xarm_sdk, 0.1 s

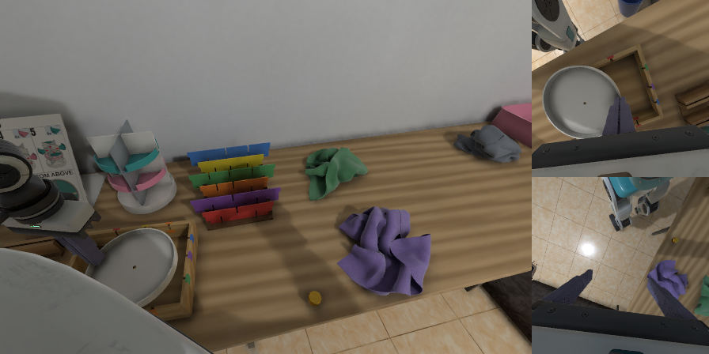R 310 -290 344, 0 0 -100, 58 81 0, 128. L 183 470 123, 0 0 -100, -37 93 0, 1. Base. Camera 143 38 583, 64 33 -69, 46 -89 0
right.set_servo_cartesian([310.0, -289.8, 344.1, 180.0, 0.1, 144.3])
right.set_gripper_position(850)
left.set_servo_cartesian([182.6, 470.0, 123.0, 179.8, -0.2, -158.1])
left.set_gripper_position(7)
base.move(0.0, 0.0, 0.0)

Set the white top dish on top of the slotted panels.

left.set_servo_cartesian([187.1, 470.1, 127.0, 179.8, -0.2, -157.6])
left.set_gripper_position(0)
